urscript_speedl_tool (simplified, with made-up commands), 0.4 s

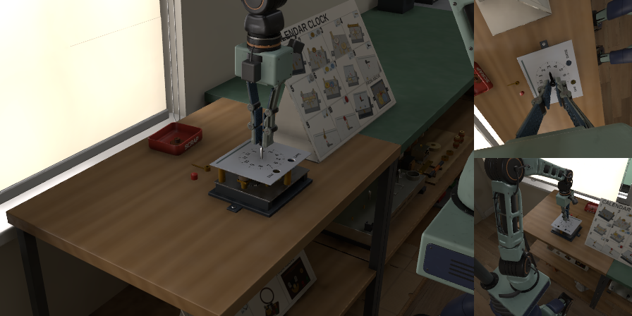R 49 546 1144, 0 100 1, 80 0 -60, 13. Base. Camera 671, 0 46 89, 100 0 0

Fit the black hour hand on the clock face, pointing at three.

speedl(in_tool([-0.001, -0.001, 0.026, 0.00, 0.00, 0.00]), a=5)
rq_move(255)
set_base([0.000, 0.000, 0.000])
